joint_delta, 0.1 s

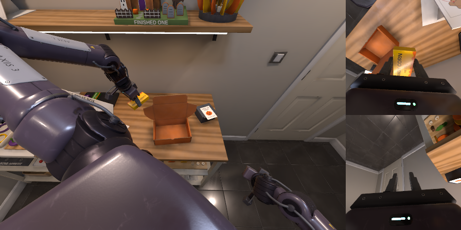R joints 50 38 -86 102 -28 -56 104, 514 -62 133, 60 10 -79, -17 98 -1, 32. L joints 33 125 -65 113 -41 14 101, 294 574 288, 23 4 -97, -12 99 1, 54. Torso joints 938. Base. Head 48 50. Camera 105 59 784, 43 48 -77, 74 -67 0

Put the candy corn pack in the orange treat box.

R500497501497498501500500 L508507480578517454509496 B500500500
